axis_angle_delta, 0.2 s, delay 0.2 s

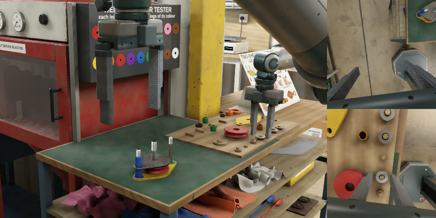R 452 -355 32, 0 0 -100, -99 13 0, 49. L 408 417 283, 0 0 -100, 0 -100 0, 128. Base. Camera -68 985 474, 56 -79 -25, -81 -58 2

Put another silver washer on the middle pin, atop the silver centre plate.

right position: 0.0 0.0 -0.1; gripper: 2.0
left position: 0.0 0.0 0.0; rotation: 0.01 -1.00 0.01 0.1
base: 0.0 0.0 0.0
